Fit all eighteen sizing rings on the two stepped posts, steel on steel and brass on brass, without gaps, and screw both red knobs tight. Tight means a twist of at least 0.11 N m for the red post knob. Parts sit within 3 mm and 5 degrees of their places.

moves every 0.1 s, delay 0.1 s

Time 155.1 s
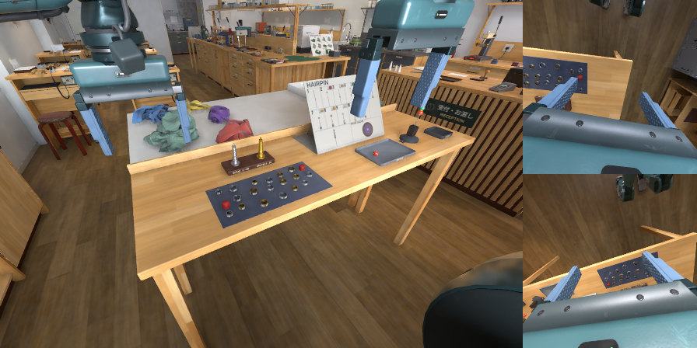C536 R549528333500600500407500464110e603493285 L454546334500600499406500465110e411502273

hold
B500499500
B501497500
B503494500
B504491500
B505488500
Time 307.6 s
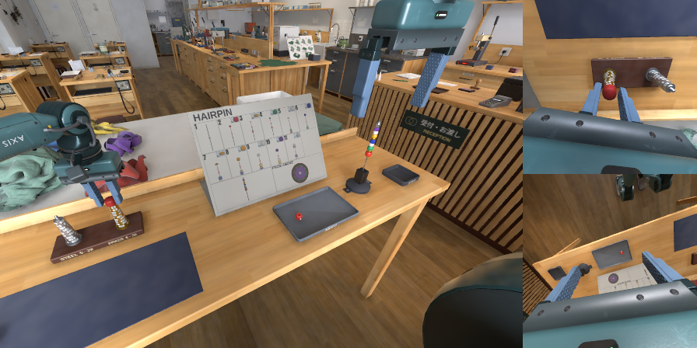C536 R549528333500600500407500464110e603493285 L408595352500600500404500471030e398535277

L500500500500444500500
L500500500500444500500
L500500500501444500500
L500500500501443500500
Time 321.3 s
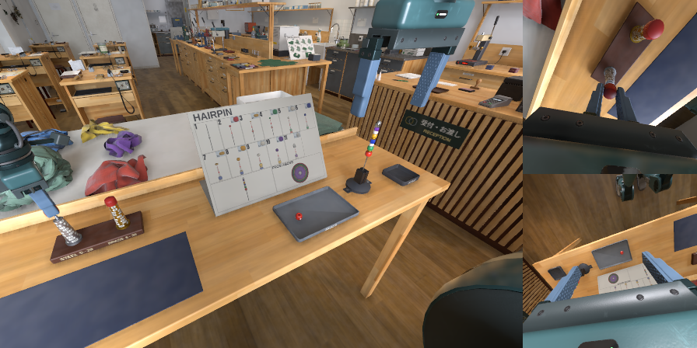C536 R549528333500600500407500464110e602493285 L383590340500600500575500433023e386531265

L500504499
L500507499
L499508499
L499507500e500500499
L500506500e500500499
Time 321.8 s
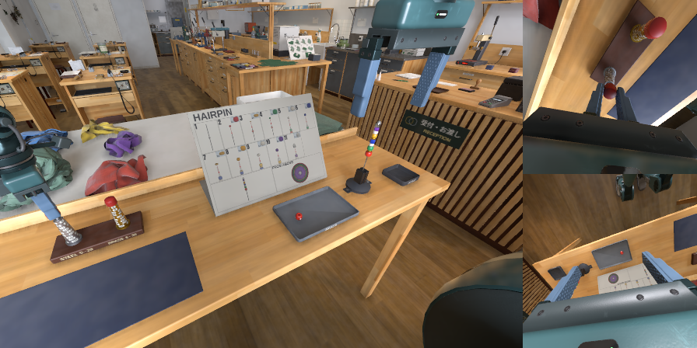C536 R549528333500600500407500464110e603493285 L383592340500600500574500433023e385532265

L500507500500503500500e500501500
L500507500499520500500
L500503499499538500500
L499501499500547500500
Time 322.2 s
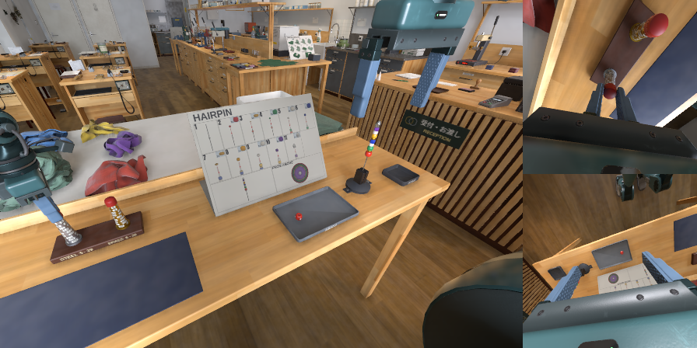C536 R549529333500600500407500464110e603493285 L383595340500600500567500425023e386532265

L499501499500550500500
L499501499500550501500
L499501499500549501500
L499501499499549500500
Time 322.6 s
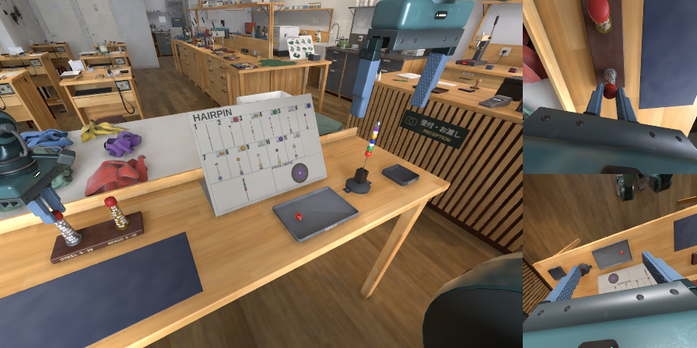C536 R549529333500600500407500464110e602493285 L383595340500600500503500400023e385533265

L499501500499549500500
L499501500500549501500
L499501500500549501500
L499501500499549501500
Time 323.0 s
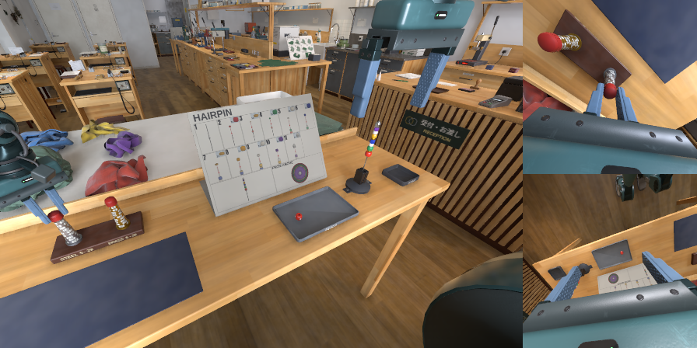C536 R549529333500600500407500464110e602493285 L383595340500600500437501422023e385535265

L499501500499546501500e501499500
L500501500500530500500
hold
hold
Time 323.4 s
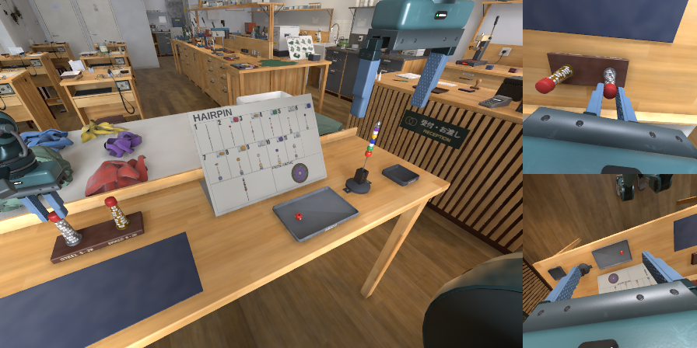C536 R549529333500600500407500464110e602493285 L383595340501600500404501471023e385535265

hold
L500501500500500501510
L500501500500500501508
hold
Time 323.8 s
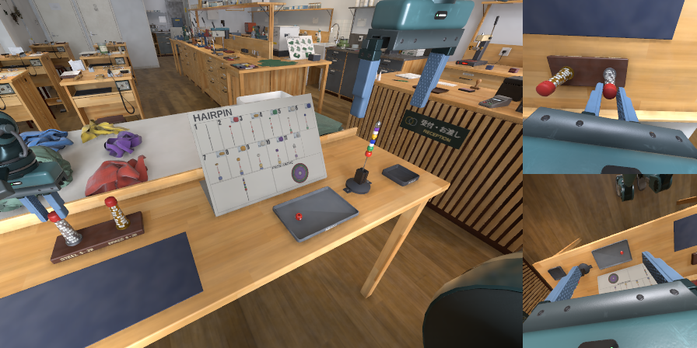C536 R549529333500600500407500464110e603493285 L383595340500600500404500473030e385535265

hold
L500500501500488500500
L500500501500467499500
L500500500500451499500
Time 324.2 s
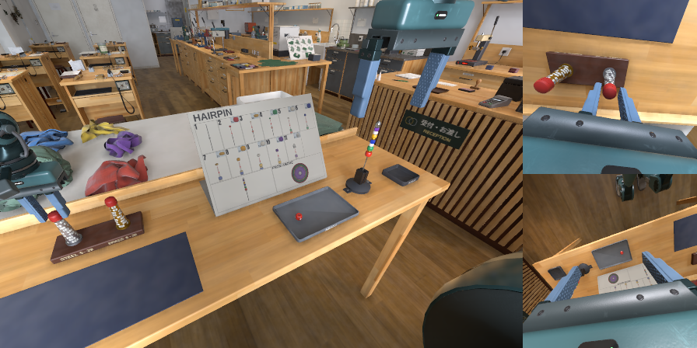C536 R549529333500600500407500464110e603493285 L383595340500600500408500462031e385535265

L500500500500445500500
L500499500500444500500
L500499500501444500500e500495499
L500500500501444500500
